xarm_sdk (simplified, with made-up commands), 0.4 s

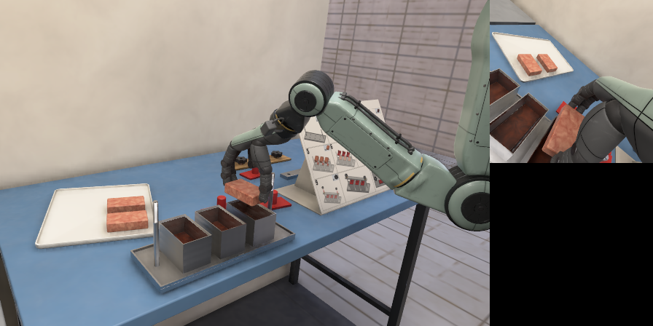R 420 213 126, 3 1 -100, 99 14 3, 86, tips 20 3 149, 30 108 150, 8 108 150, -13 51 67. Base. Camera -175 680 448, 75 -58 -33, -59 -80 6
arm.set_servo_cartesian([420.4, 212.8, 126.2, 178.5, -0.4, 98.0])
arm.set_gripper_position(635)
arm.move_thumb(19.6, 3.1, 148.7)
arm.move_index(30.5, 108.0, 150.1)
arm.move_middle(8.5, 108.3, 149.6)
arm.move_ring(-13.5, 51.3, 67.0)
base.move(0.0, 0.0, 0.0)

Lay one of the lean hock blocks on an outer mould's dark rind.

arm.set_servo_cartesian([405.4, 207.8, 111.4, 178.9, -0.2, 93.1])
arm.set_gripper_position(524)
arm.move_thumb(19.6, 18.4, 148.7)
arm.move_index(30.4, 100.8, 150.9)
arm.move_middle(8.4, 101.4, 149.0)
arm.move_ring(-13.5, 51.3, 66.9)
base.move(-0.2, 0.0, 0.0)
